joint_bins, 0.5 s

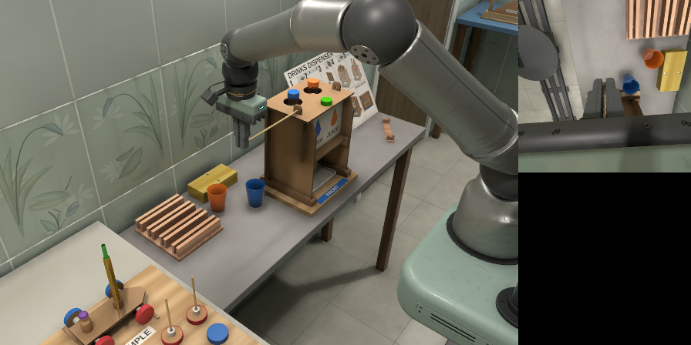R joints -53 45 -58 94 41 64 73, 568 138 304, 0 0 -100, 100 2 0, 3. Torso joints 591. Base. Camera -73 820 881, 53 -62 -58, -76 -65 0

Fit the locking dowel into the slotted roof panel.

142 124 127 136 126 124 109 0 127 128 128 128
